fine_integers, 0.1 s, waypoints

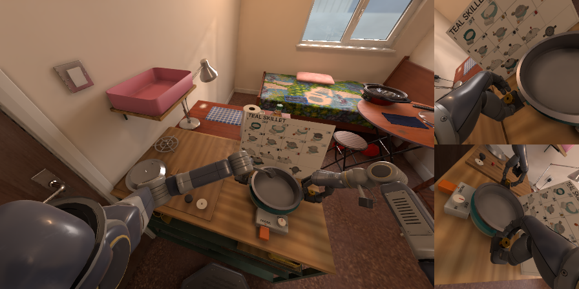R 516 -271 103, 0 -1 -100, 32 95 -1, 32, tips 15 23 124, 24 70 126, 6 70 125, -10 40 66, -22 39 59. L 521 13 104, -1 -1 -100, -100 8 0, 32, tips 15 -23 124, 23 -70 125, 6 -71 126, -10 -40 66, -22 -39 59. Base. Camera 112 23 674, 69 21 -69, 30 -96 0
51561,-27150,10273,-5161,-30986,112,3198,1508,2325,12409,2350,7044,12554,577,7003,12493,-996,4047,6558,-2161,3937,5941,52052,1294,10426,21247,-22979,84,3223,1479,-2333,12388,2331,-7025,12525,589,-7087,12581,-1003,-3988,6575,-2167,-3932,5929,0,0,0

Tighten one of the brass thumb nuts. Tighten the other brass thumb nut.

51575,-27099,10338,1531,-31379,92,3178,1530,2378,12413,2348,7055,12554,576,7045,12589,-997,4045,6567,-2140,3944,5877,52135,1314,10303,25683,-17977,-27,3274,1493,-2333,12390,2334,-7099,12546,587,-7081,12584,-1008,-4006,6540,-2145,-3935,5934,0,31,0
